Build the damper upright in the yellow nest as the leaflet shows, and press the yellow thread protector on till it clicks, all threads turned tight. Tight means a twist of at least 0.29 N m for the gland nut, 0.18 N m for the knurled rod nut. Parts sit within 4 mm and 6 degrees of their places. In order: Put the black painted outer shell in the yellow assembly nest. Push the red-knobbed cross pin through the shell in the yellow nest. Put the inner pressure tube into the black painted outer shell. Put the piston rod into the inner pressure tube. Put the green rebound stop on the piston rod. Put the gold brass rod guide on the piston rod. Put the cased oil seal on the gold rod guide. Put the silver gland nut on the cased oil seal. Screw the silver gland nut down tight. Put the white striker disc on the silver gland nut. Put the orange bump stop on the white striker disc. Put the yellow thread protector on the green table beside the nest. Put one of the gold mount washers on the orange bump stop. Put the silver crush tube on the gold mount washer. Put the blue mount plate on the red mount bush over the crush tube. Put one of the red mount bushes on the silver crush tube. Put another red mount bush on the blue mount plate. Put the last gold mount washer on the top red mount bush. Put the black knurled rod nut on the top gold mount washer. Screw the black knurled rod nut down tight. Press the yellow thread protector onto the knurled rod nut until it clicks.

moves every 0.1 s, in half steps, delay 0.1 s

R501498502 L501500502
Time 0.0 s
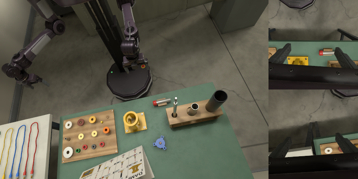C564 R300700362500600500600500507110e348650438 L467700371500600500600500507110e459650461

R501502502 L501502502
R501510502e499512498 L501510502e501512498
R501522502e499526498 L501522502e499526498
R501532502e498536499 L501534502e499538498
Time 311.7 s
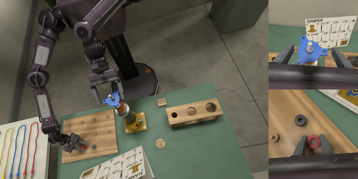C564 R364756267552582474455500411032e342651349 L447647305512564424401500485095e499569385

R502420507 L494494579e495480519
R504404509 L497494582
R513396512500498500500 L506498558497508503500
R526396518500496500500 L511502526495516505500
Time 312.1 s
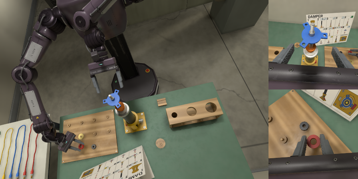C564 R364741268551582474455500411032e330638351 L445647320511564424401500485095e499565390

R540404526502492501500 L517502507491524508500
R548410535502490501500 L516500502489530509500
R554410538500492500500 L518500501487534511500
R555410541500492500500 L519502499487534509500e615558543
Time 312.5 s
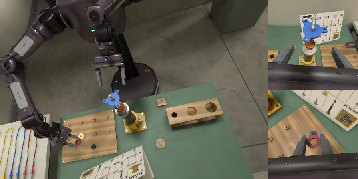C564 R370723272552582476458500409032e321625356 L447647323497560420400495500095e515568394

R555412541501490498500 L522502496487534509500e611570555
R554412538502490499500 L523500492487534511500e605582563
R554412538502492501500 L524500490487534511500e592588564
R554414538500492500500 L525500493487536511500e576594563
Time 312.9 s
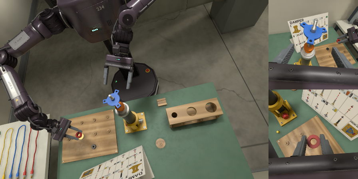C564 R383701281554582480465500406032e316619361 L452648322470550419405489529095e539583406

R554414538500490500500 L525500493485536510500e560592559
R554414538500490500500 L525500493485534510500e541578547
R554412538500492500500 L525500493487534511500e527564537
R554414538502492501500 L524500495487534511500
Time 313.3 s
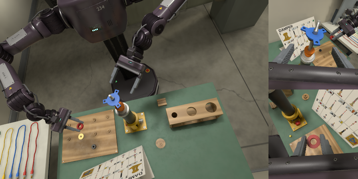C564 R395682289555582483471499404032e314614363 L458648320446539425416487553095e552601419

R554412538502490499500 L523502492485534510500
R554412538501490498500 L519502491485534510500
R554414538500492500500 L516504488487534511500
R554414538500492500500e526462482 L513504485487534511500
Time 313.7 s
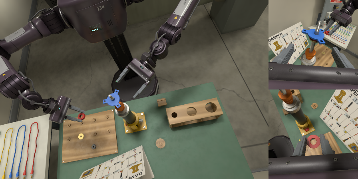C564 R405665296556582487477500403032e316609362 L462649318428528436431487572095e554609422

R553414540500490500500 L509506482487534509500
R554414538500490500500 L506506479487534509500
R560420536500492500500 L500506477489530509500
R568430530500492500500 L498506479489526509500
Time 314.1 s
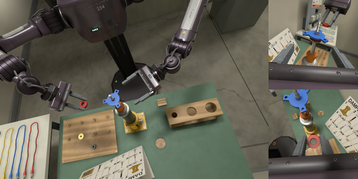C564 R419644305557582490484499401032e322601359 L465650313411515458456492590095e552612413

R575446521500494500500 L494506477487528509500
R580464512 L490508476487530509500
R580482504501498498500e563474470 L479508477491524508500
R577494499 L466506480495516505500
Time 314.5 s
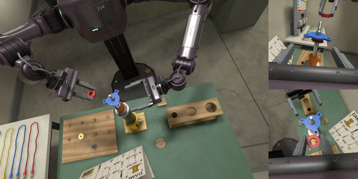C564 R435632309557582493488500401032e333593352 L464652307403506478478498597095e546619399

R563498499 L448502485
R548502501 L436500492
R525508501 L437500494
R506518502 L447500495
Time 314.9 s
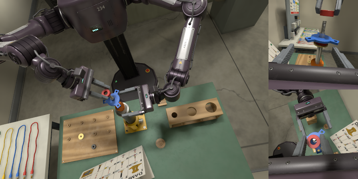C564 R450632308557582494489500401032e344590347 L454653303401503485485500599095e540623391

R498526501 L470500498
R498528501
R499526502
R501524502
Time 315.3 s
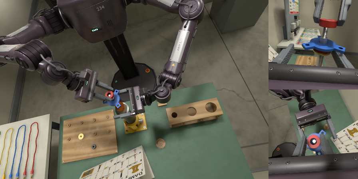C564 R450637308557582494489500401032e344593346 L446653302401504485485500599095e538623388

R499514504
hold
hold
hold
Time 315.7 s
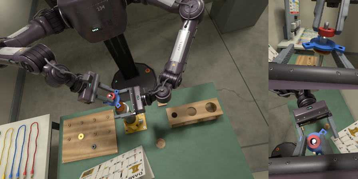C564 R451641308557582494489500401032e343594346 L447653302401504485485500599095e538623388

L499498502
hold
R500500500
R498502499 L497498503
hold
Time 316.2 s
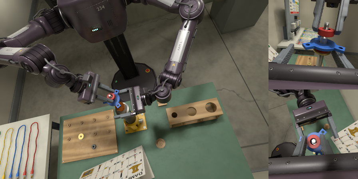C564 R451641308557582494489500401032e344594346 L447653302401504485485500599095e538623388

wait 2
L499498502
R499502502
R499504502
R499504502
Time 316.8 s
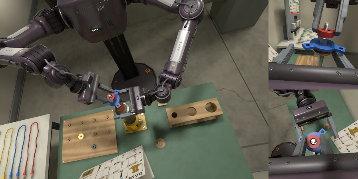C564 R450641308557582494489500401032e343595346 L447653302401504485485500599095e537623388

R499504502
hold
R499504502
R499506502
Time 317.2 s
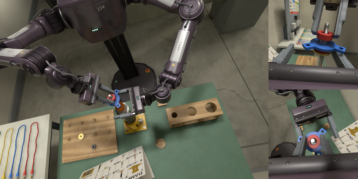C564 R450643307557582494489500401032e343595346 L447653302401504485485500599095e537623388

R499508504
R499508504
R499506504500500500515
hold
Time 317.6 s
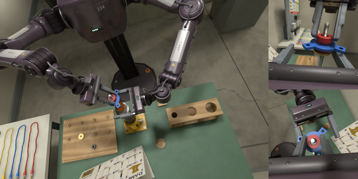C564 R451644307557582494489500401032e343596345 L447653302401504485485500599095e537623388

hold
hold
hold
hold
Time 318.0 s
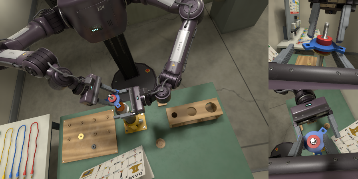C564 R451645308557582494489500401047e343596345 L447653302401504485485500599095e537623388

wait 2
R472496504
R440494508500500500508
R415500507
R405516506500500500500
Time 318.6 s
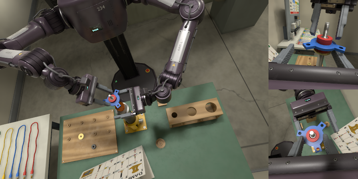C564 R444644308557582493489500401047e338597348 L447653302401503485485500599095e537623388

R411544498500502500500e443526534
R425570487e452530528
R432584483499502502500
R437588482
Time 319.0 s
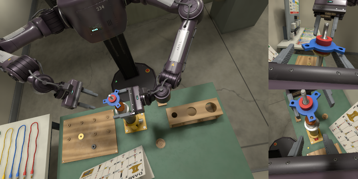C564 R425653307558581493488500401051e324603356 L446653302401504485485500599095e537623388

R436588484500502500500
R434588483
R436588484500502500500
R437588482500504500500
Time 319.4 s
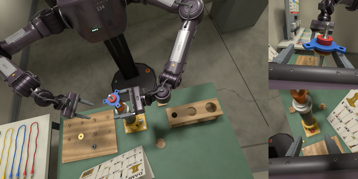C564 R411673303557582492487500401055e317611361 L446653302401504485485500599095e537623388

R437588482
R437586482500502500500
R437586482499504502500
R436588484
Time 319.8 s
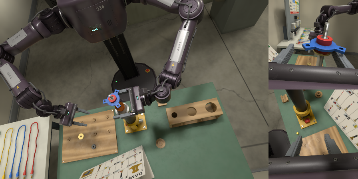C564 R398691299557582492485500401055e313617364 L446653302401504485484500599095e537623388

R436588484e507518491
R438586482500502500500e513516485
R438586482498504499500e513520483
R437588482
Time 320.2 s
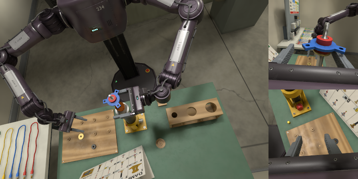C564 R382713294557582491483501401055e314621364 L446653302401504485485500599095e537623388

R434586483500502500500
R435584481500504500500
R435582481
R434576483
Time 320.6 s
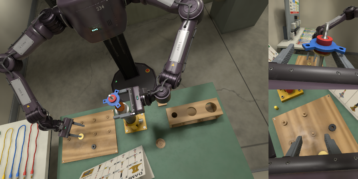C564 R368733289557582489481501402055e318628360 L446653302401504484484500599095e537623388

R446558485
R463540490
R482518497
hold
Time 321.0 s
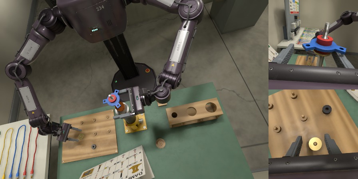C564 R356747286557582489481500402055e324637355 L446653302401504485484500599095e537623388

R499498502
hold
R501498502
hold
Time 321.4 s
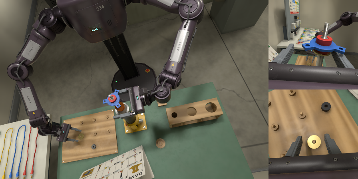C564 R355748286557582489480500402055e325638355 L446653302401504485485500599095e537623388

hold
R501496502
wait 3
R503518503
R503540503
R503540503
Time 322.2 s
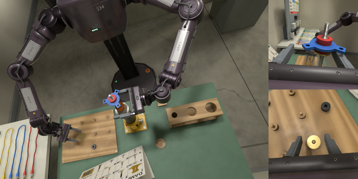C564 R355748285557582489480500402055e326639355 L446653302401504485485500599095e537623388

R501528502
R501512502
hold
hold
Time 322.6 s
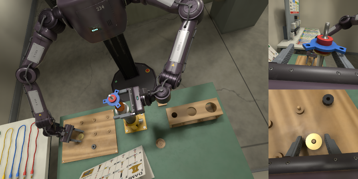C564 R355756286557582489480500402055e330645354 L446653302401504485485500599095e537623388

R501498502499500502460
R501498502499500502460
R501496502500500500460
hold
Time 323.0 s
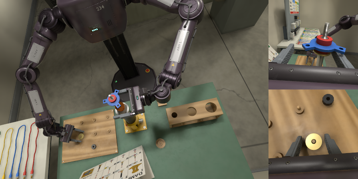C564 R355756286556582489480500402055e330645354 L446653302401504485485500599095e537623388

R501496502500500500460
R501498502500500500490
R501496502498500499490
R501486502500500500490
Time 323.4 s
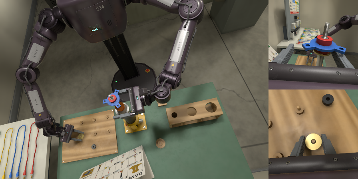C564 R355756286556582489480500402040e330645354 L446653302401504485485500599095e537623388

R501474502
R501460502
R501444504
R503418505
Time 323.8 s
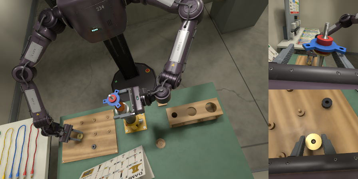C564 R355751285556582489480500402040e327641355 L446653302401504485485500599095e537623388

R510398507500500500500
R526394512
R541398518500498500500
R555402520
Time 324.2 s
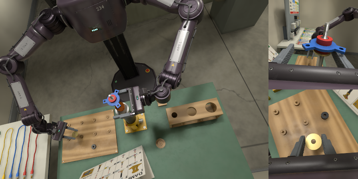C564 R356734286556582488480500402040e318628360 L446653302401504485485500599095e537623388

R562406522
R566408525501496498500
R566408525
R566408525502496501500
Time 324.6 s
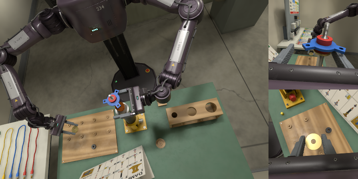C564 R368714290556582489481500402040e312620366 L446653302401504485485500599095e537623388

R566410525
R566410525500498500500
R566410525500498500500
R566410525500496500500e512472487
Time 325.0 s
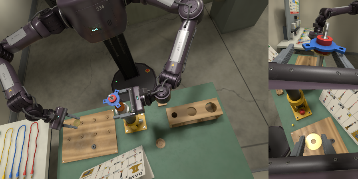C564 R384691296557582490483500401040e310616369 L446653302401504485485500599095e537623388

R566410525
R564410524
R564410524500498500500
R566410525501496498500
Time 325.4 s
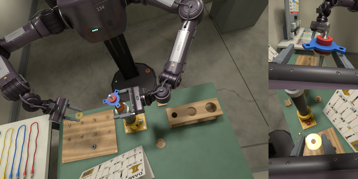C564 R398672300557582491485500401040e312611367 L446653302401504485485500599095e537623388

R565410527
R564410524500498500500
R566410525500496500500
R573416523e546452470
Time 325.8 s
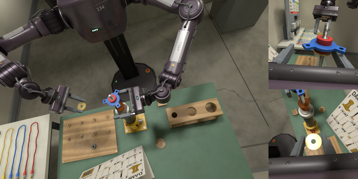C564 R412652305557582492486500401040e317604362 L446653302401504485485500599095e537623388

R578424518500498500500
R582442513
R585462508
R587478502
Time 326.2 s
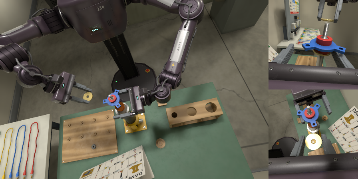C564 R429636309557582493488500401040e328595355 L446653302401504485485500599095e537623388

R584490499
R570500497
R552502498
R527500499
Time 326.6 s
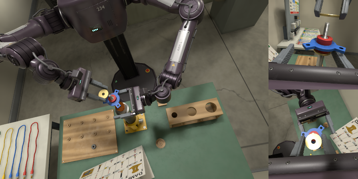C564 R447634308557582494488500401040e342591348 L447653302401503485485500599095e537623388

hold
hold
R497498503
hold
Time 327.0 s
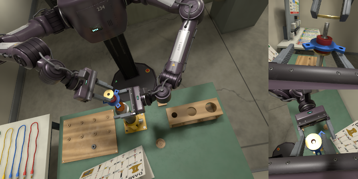C564 R451634308557582493488500401040e345590347 L447653302401504485485500599095e537623388

hold
R499500502
hold
hold
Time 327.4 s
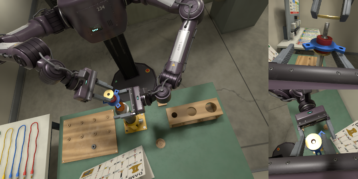C564 R451634308557582493488500401040e345590347 L447653302401504485485500599095e537623388

hold
R497506503
R499512504
R499518502
R499520502
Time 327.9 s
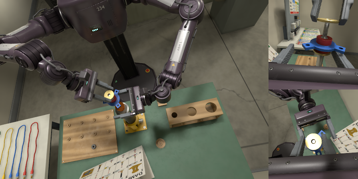C564 R451636308557582493488500401040e344591347 L447653302401504485485500599095e537623388

R499522504
R499522504
R499520502
R498518501500500500515
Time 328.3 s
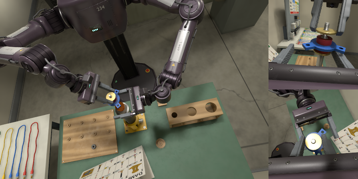C564 R451641308557582493488500401040e344593346 L447653302401504485485500599095e537623388

R498512501
hold
hold
hold
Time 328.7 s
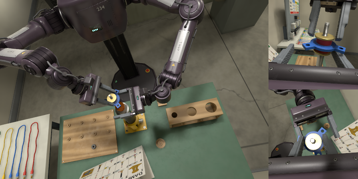C564 R450644307557582493488500401052e343595346 L447653302401504485485500599095e537623388

hold
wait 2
R473496507e483496510
R445494509500500500489
R423498507
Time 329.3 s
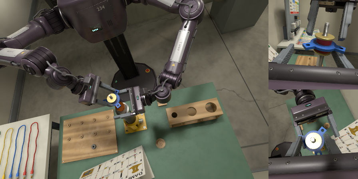C564 R448644308557582493488500401055e341594347 L447653302401503485485500599095e537623388

R414512502
R424540489500502500500
R440564479
R452580472500504500500
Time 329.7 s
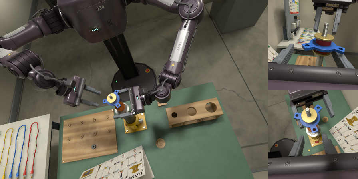C564 R433645308557582493488500401044e329599353 L446653302401504485485500599095e537623388

R457588467
R457590467500504500500
R455590468500506500500e491526502
R454590470500506500500
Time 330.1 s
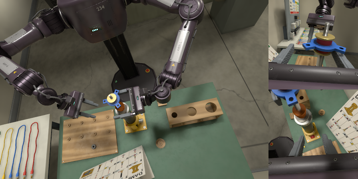C564 R421666300557582492485500401044e323607355 L447653302401504485485500599095e537623388

R457590469499506502500
R457590467
R457590467498504499500
R457588467498506499500
